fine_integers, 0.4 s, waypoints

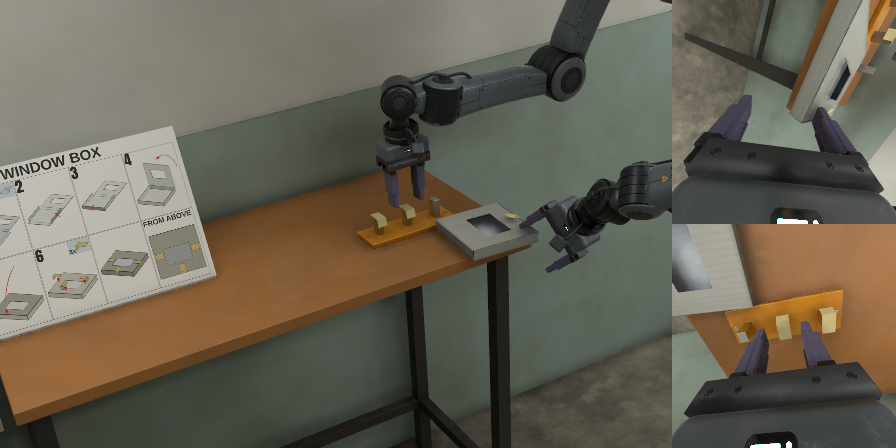R 528 -319 876, -1 0 -100, 100 -6 -1, 46. L 365 -106 799, 13 -73 -67, 11 -66 74, 86. Base. Camera 1454 1162 1709, -41 -79 -45, -86 50 -9
52834,-31870,87606,-22783,-21510,54,4637,36462,-10588,79870,22948,1951,881,8611,0,0,0

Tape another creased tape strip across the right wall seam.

52716,-32188,86019,-22829,-21538,44,4637,36364,-10499,79670,22991,1953,851,8572,-8,-1,-3
